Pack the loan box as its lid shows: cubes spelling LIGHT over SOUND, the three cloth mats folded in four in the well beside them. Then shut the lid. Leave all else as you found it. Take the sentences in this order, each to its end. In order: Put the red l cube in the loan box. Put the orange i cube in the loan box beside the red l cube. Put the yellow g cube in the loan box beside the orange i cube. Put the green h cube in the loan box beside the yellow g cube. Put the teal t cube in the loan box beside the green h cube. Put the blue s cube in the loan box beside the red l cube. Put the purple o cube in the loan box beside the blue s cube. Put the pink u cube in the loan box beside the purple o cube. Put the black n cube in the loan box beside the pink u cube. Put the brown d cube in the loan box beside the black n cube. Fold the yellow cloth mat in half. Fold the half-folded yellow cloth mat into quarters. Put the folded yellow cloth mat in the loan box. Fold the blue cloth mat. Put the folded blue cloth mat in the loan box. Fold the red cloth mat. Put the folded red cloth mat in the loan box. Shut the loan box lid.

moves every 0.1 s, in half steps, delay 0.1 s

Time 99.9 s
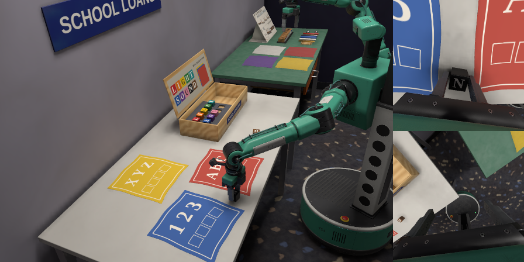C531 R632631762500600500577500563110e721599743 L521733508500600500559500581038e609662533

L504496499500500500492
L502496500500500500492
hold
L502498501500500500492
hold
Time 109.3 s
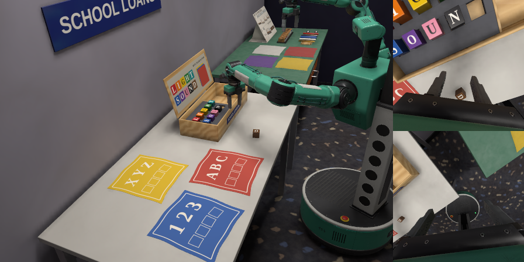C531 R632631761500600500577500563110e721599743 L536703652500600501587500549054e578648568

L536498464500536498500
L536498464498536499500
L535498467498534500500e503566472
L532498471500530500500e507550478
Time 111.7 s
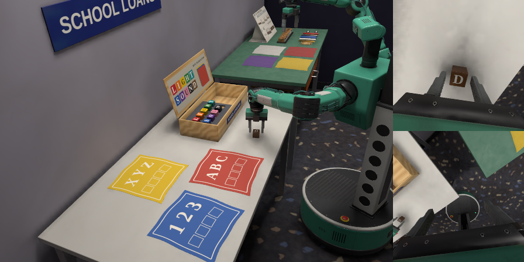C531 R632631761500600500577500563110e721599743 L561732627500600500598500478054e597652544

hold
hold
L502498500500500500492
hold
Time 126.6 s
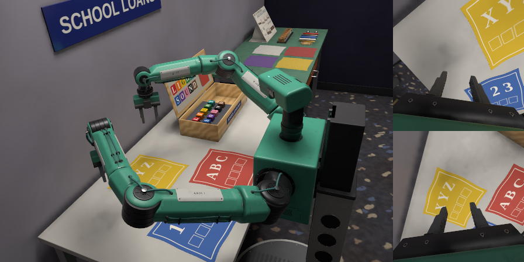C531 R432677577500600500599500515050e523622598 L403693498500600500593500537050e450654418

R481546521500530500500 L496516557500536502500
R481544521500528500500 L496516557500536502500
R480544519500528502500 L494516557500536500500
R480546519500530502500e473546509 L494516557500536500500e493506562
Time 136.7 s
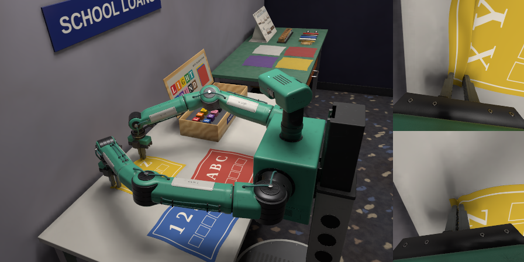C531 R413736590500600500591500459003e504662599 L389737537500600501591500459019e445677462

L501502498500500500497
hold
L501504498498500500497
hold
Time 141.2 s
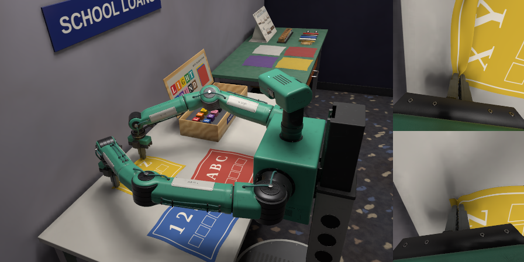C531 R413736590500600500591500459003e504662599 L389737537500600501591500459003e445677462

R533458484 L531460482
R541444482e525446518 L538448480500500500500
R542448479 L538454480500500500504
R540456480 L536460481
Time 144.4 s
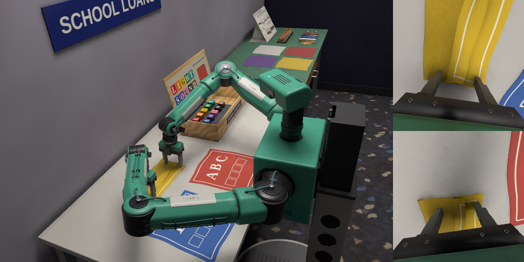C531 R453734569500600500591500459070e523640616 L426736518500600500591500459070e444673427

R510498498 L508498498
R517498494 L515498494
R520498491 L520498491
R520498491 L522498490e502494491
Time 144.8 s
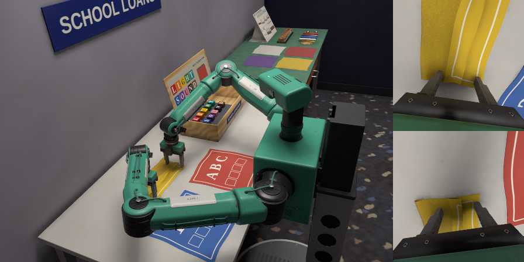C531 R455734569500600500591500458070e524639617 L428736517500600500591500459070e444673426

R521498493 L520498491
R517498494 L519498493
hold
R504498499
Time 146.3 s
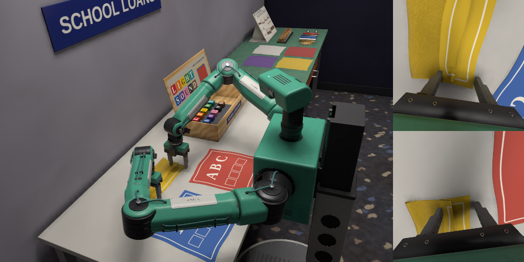C531 R460734566500600500591500459070e525638617 L433736515500600500591500459070e445672423

R522502490 L526500489
R522502490 L524500490
R522500490 L526500489
R522498490 L526498487
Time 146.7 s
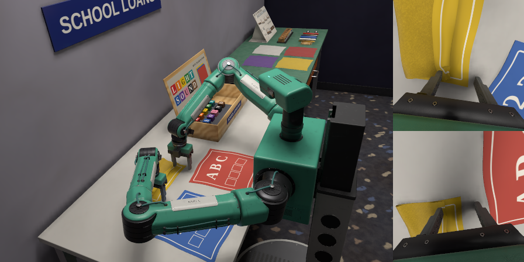C531 R465735564500600500591500459070e527637618 L438736513500600500591500459070e446672421

R520496491e503492497 L526498487
R520498491e503492497 L526498489
R522498490e504494499 L524498490
R522498490 L524498490
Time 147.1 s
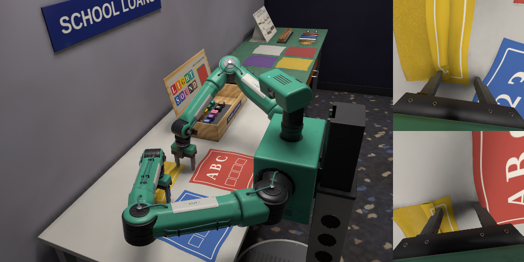C531 R469735562500600500591500459070e528635618 L443736510500600500591500459070e446672418

R521498493 L524498490
R513498495 L517498494
hold
hold
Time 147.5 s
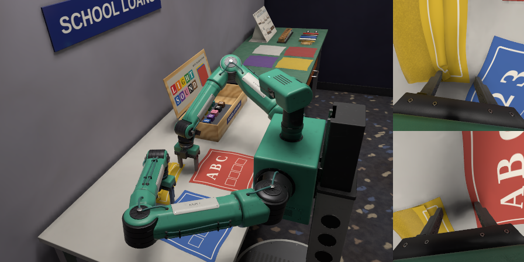C531 R472735561500600500591500459070e529633618 L447736509500600500591500459070e447672416

hold
hold
R499468502500500500494 L499470502500500500494e501482504
R491438506 L491442506e502468508
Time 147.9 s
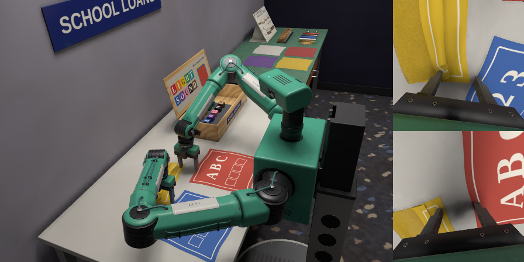C531 R472734561501600500591500459070e529633618 L447735509500600500591500459070e447672416

R481428515499500502496 L484430510500500502496
R470438522 L479436515
R460444529500500500500 L472440521
R454448532 L467442525
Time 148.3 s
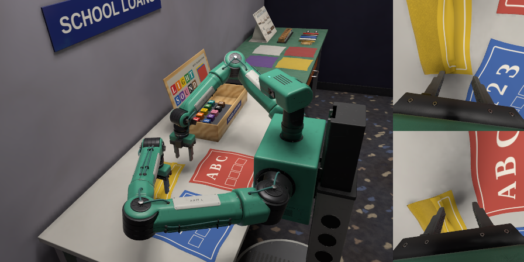C531 R467720565499600500591500459060e533630619 L443722511500600501591500459060e447666418

R454448532e494496493 L467442525
R455446534e494496491 L467440525
R455446534e489500490 L467440525
R458452531e487504491 L470446522
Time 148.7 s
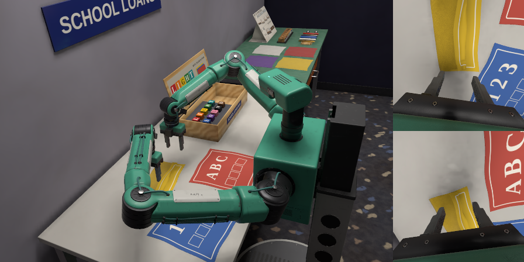C531 R456709572500600500591500459060e533629618 L435709517500600500591500459060e447661423

R474468519 L483466515
L495486505
R502498500
L502498500500500500500
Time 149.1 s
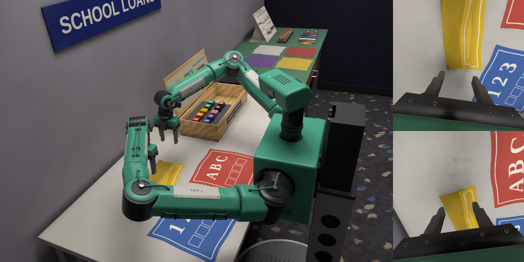C531 R452704575500600500591500459060e532629617 L431704519500600500591500459060e447658427

hold
R498504500500498500494 L500504500500498500494
R484528500500492500500 L492530500500494500500
R467554498500488500494 L484560500500486500494e494526501
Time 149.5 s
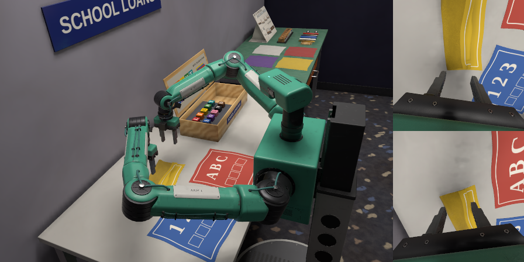C531 R451705575500600500592500460054e532629617 L431705519500600500592500460054e447658428

R458568498500484500500 L477576499500482500500e493532504
R458568498500484500500 L477574498500482500500e493534504
R460566498500484502500 L481572499500484502500e493534506
R462564497500484502500 L483570498500484502500
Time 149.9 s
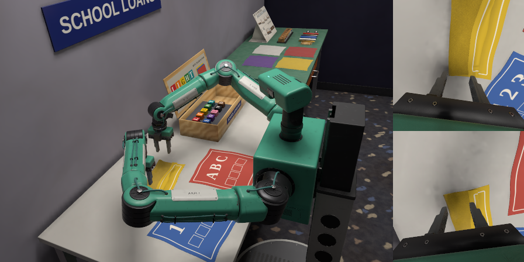C531 R442719575501600500595499470048e523638615 L426721519501600500596499471048e445664428

R473556499500488502500 L490556500500488500500
R485542499500494500497 L494538500500496500497
R496532501 L500528500
R500528500 L502526500
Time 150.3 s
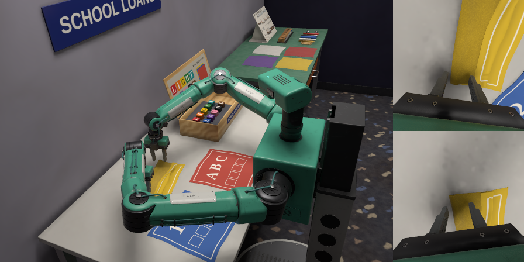C531 R436730574501600500597499477045e517646612 L424732519500600500597500477045e444670428

R502528500 L504526501
R502526500 L502524501
R504514501 L502514500
L502506500
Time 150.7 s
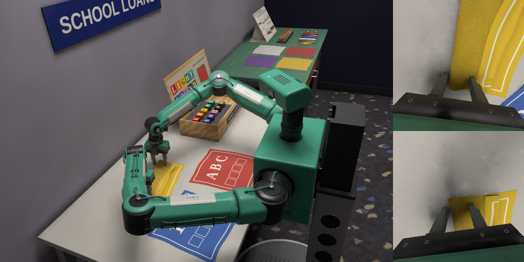C531 R436736574500600500597500477045e515650612 L424737519500600500597500477046e444673428

hold
hold
R500504500500500500497 L502506500500500500497
R500506500
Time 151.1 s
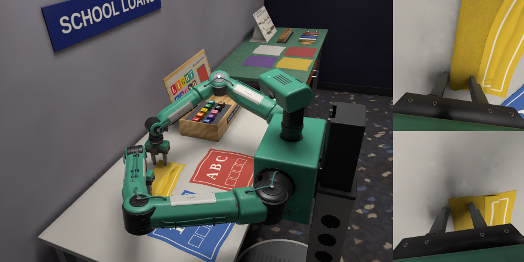C531 R436736574500600500597500477045e515650612 L424737519501600500597499477045e444673428

R502506501500500502497
R502506501e497500497 L502506500500500502500
R500506502500500502497
L500506500500500502497
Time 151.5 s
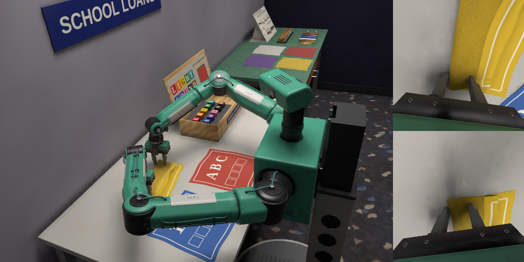C531 R437736574500600501597500477038e515650612 L424737519500600500597500477042e444673428

R500506502498500500497
L500506500500500500497
R500506500500500502497
L500506500500500502497
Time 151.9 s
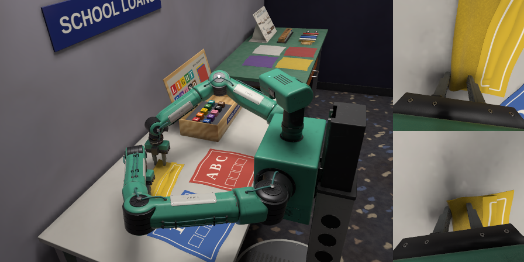C531 R437736574501600500597499477032e515650612 L424737519501600500597499477037e444673428

R500506500500500502497
L500506500500500502497
R500506502499500502497
L500506500500500502497
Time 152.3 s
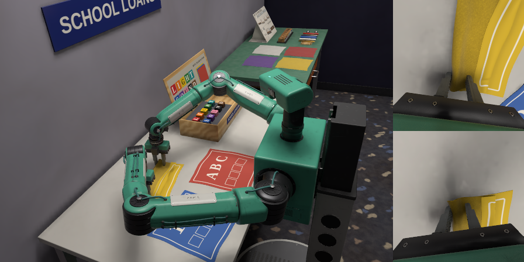C531 R437736574500600500597500477027e515649612 L424737519500600500597500477032e444673428

R500506502500500500497
L500506500500500500497
R500506500500500502497
L500506500500500502497
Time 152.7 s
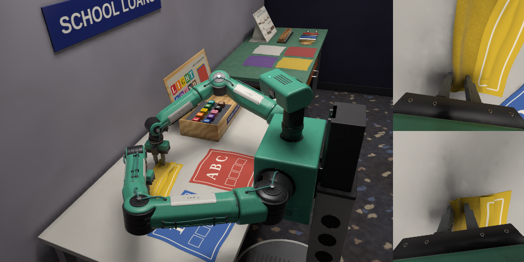C531 R437736574501600500597499477022e515650612 L424737519501600500597499478027e444673428

R500506502500500502497
L500506500500500500497
R500506500500500500497
L500506500500500502497
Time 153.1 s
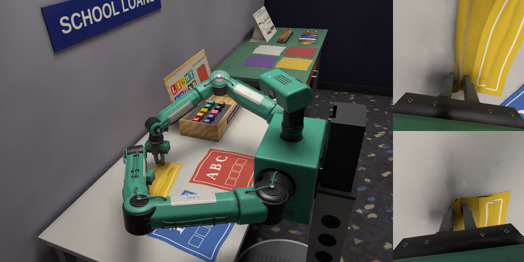C531 R437736574500600501597500477016e515649612 L424737519501600500597499478021e444673428

R500506500499498502497
L500506500500500500497
R500506502500500500497
L500506500500500500497
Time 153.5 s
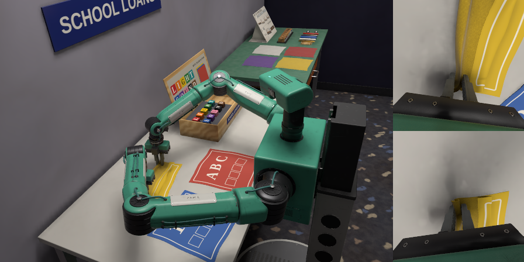C531 R436736574500600500598500478013e515650612 L424737519501600500597499478016e444673428

hold
L502506500500500502497
hold
L500506500500500500497
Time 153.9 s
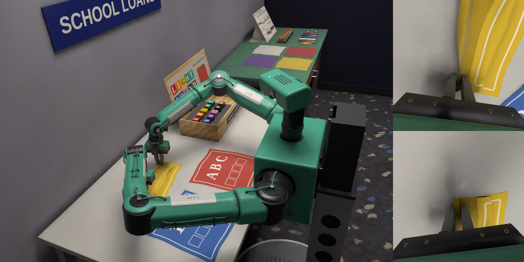C531 R436736574501600500597499478013e515650612 L424737519500600500597500478011e444673428

hold
L500506500500500500497
hold
hold
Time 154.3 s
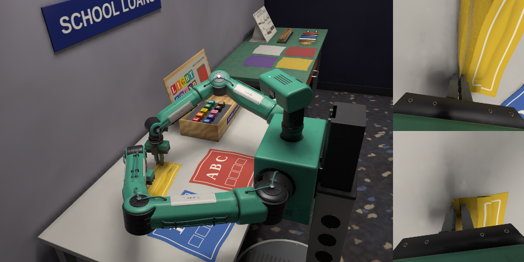C531 R436736574501600500597499478013e515650612 L424737519501600500597500478003e444673428

R500504502499500502496 L500504498
R500502502 L500502498500500502497
hold
L502502500
R502502500500500500496 L502502500498500500504
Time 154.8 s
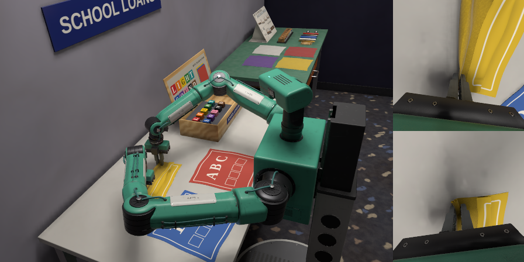C531 R436736574500600500597500478012e515650612 L424737519500600501597500478003e444673428

Le500496506
L502502500500500500500
hold
hold
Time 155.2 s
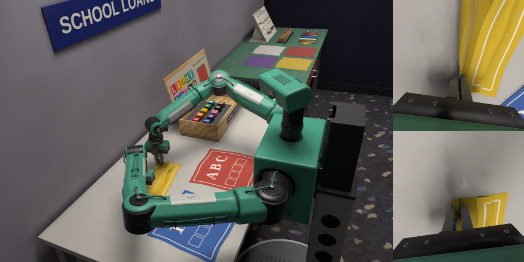C531 R436736574500600500597500478011e515649612 L424737519500600500597500478003e444672428

hold
hold
R512480497500504502500 L505480497500504500500
R523456492500506502500 L511456495500506500500
R528440489500508500500 L513440495500508500500
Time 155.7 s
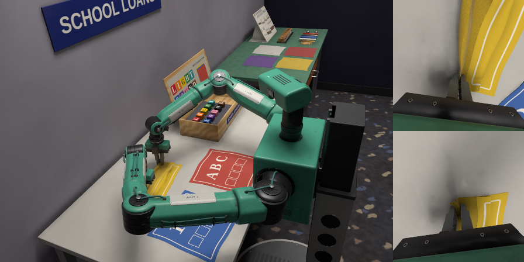C531 R437734574500600500597500476011e516648612 L424734519500600500597500476003e444672428

R530438488500508498500 L515440494500508500500
R529442491500508500500 L513444495500508500500e504472499
R526442489500508500500 L513444495500508500500
R526442489500508500500e519464495 L514442497498508500500
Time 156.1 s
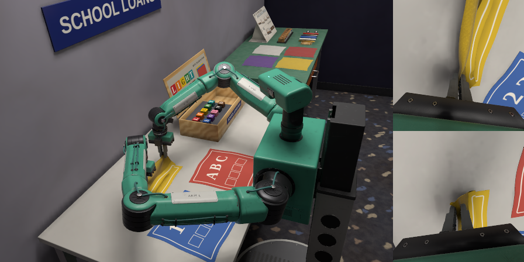C531 R443721572499600500596501470011e521640614 L427722518500600501596500470003e445667426

R526442489500508500500 L513442495498508500500
R528442489500506500500 L513442495500506500500
R528444489500506498500 L513444495500506500500
R526444489500508498500 L514444497500508500500e505474503
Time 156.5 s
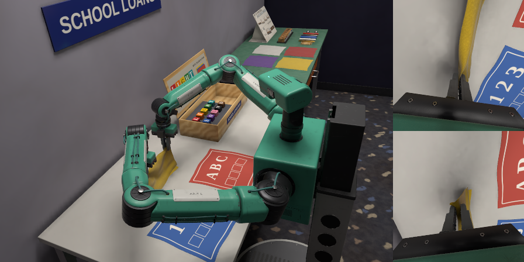C531 R449709569499600500594501466011e527632614 L429710516500600500594500466003e446661425

R526442489500508500500 L514444497500508500500e506472500
R528442489500508500500 L514442497500508498500
R526446489500508500500 L513448495500508498500
R516466496 L510466498
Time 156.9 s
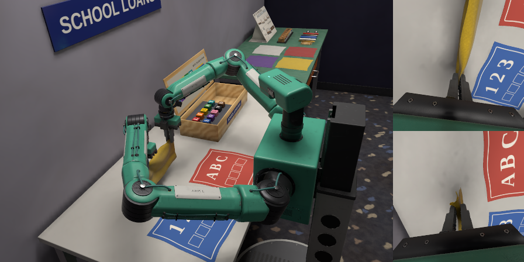C531 R454697567500600500592500460011e532626614 L432698516500600500592500460003e448656425

hold
R502500500
L500500500
hold
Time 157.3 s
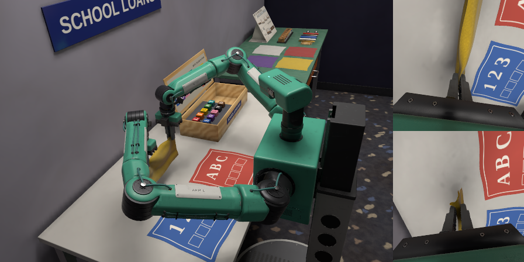C531 R455695567500600500591500459011e533624614 L432696516501600500591499459003e448654425

hold
hold
hold
hold
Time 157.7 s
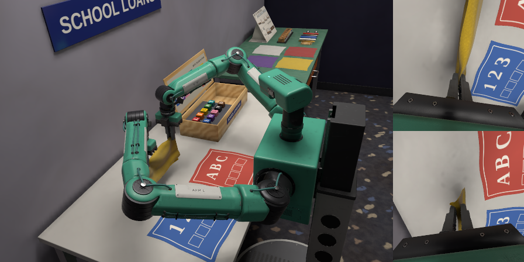C531 R455694566500600500591500459011e534624614 L432696516501600500591500459003e448654425

hold
hold
hold
hold
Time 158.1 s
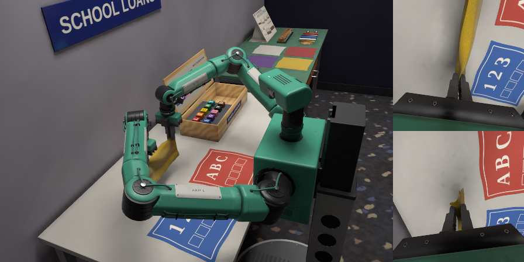C531 R455694566500600500591500459011e534624614 L432696516501600500591500459003e448654425

R497516503 L499516502
R489534507 L493534504
R482542509e478520495 L487544507
R480540511 L485542508
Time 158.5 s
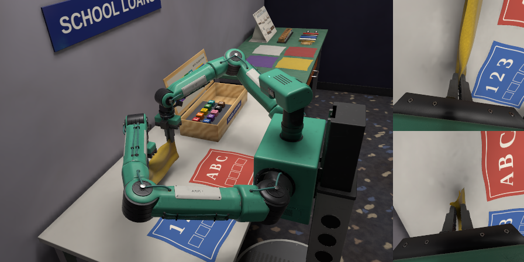C531 R453699567500600500591500459011e532626614 L431701516501600500591499459003e448656425

R478536512 L483536508
R474534513 L480534511e494516516
R472532513 L475534515e494514518
R473532515 L472532513e495514520
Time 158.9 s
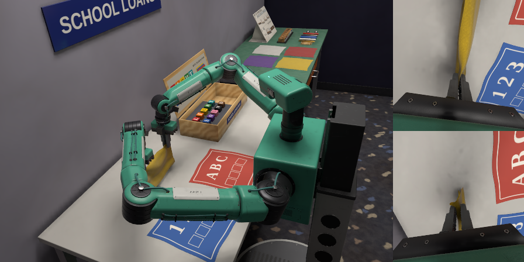C531 R448707570500600500591500459011e528630613 L426709518501600500591499459003e446660427

R473532515 L472532513
R472534513 L472530513500502502500
R472532513 L474530513
R472532513 L475532515
